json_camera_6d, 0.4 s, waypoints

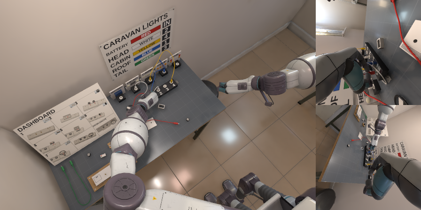R 366 -102 1054, -8 -19 98, -99 11 -6, 8, tips 24 38 133, 26 79 135, 9 55 93. L -78 -59 1172, -38 -35 86, -87 46 -20, 0, tips 24 -43 134, 28 -68 136, 9 -55 79. Base. Camera 1911, 0 -40 -92
{"right": {"position": [0.366, -0.102, 1.054], "rotation": [0.101, 0.974, 0.201, -0.992, 0.114, -0.056], "gripper": 0.008, "thumb": [0.024, 0.038, 0.133], "index": [0.026, 0.079, 0.135], "middle": [0.009, 0.055, 0.093]}, "left": {"position": [-0.078, -0.059, 1.172], "rotation": [0.319, 0.820, 0.475, -0.866, 0.456, -0.205], "gripper": 0.000, "thumb": [0.024, -0.043, 0.134], "index": [0.028, -0.068, 0.136], "middle": [0.009, -0.055, 0.079]}, "base": [0.000, 0.000, 0.000]}

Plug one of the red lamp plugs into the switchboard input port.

{"right": {"position": [0.365, -0.101, 1.053], "rotation": [0.101, 0.974, 0.201, -0.992, 0.114, -0.056], "gripper": 0.008, "thumb": [0.024, 0.038, 0.133], "index": [0.026, 0.079, 0.135], "middle": [0.009, 0.055, 0.093]}, "left": {"position": [-0.078, -0.056, 1.179], "rotation": [0.312, 0.817, 0.486, -0.866, 0.454, -0.208], "gripper": 0.000, "thumb": [0.026, -0.056, 0.128], "index": [0.030, -0.056, 0.129], "middle": [0.009, -0.055, 0.079]}, "base": [-0.001, 0.000, 0.000]}
